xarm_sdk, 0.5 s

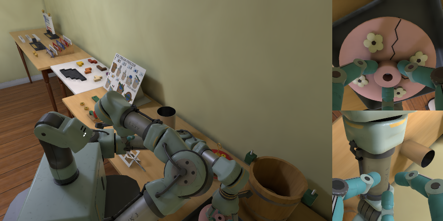R 226 194 339, 24 52 -82, 50 66 56, 23, tips 0 -20 147, 17 10 146, -17 10 147. L 514 -45 92, -1 0 -100, 58 -82 -1, 32, tips 0 24 146, 20 -12 146, -21 -12 146. Base. Camera 226 -457 869, 15 82 -56, 99 -16 2
right.set_servo_cartesian([225.6, 193.8, 339.0, 145.4, -6.1, 146.9])
right.set_gripper_position(140)
right.move_thumb(0.0, -19.9, 146.6)
right.move_index(16.8, 10.0, 146.4)
right.move_middle(-17.2, 9.7, 146.6)
left.set_servo_cartesian([513.9, -45.4, 92.0, -179.5, 0.2, 35.1])
left.set_gripper_position(190)
left.move_thumb(0.0, 23.7, 146.3)
left.move_index(20.4, -11.8, 146.1)
left.move_middle(-21.4, -11.9, 146.4)
base.move(0.0, 0.0, 0.0)

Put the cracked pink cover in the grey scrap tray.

right.set_servo_cartesian([225.5, 194.6, 338.9, 145.4, -6.1, 147.0])
right.set_gripper_position(144)
right.move_thumb(0.0, -19.7, 146.9)
right.move_index(16.7, 9.9, 146.2)
right.move_middle(-17.6, 9.5, 146.6)
left.set_servo_cartesian([516.2, -55.0, 92.6, -179.8, 0.0, 34.6])
left.set_gripper_position(105)
left.move_thumb(0.0, 22.2, 145.7)
left.move_index(18.0, -11.0, 145.2)
left.move_middle(-17.9, -10.0, 144.9)
base.move(-0.1, 0.1, 0.0)
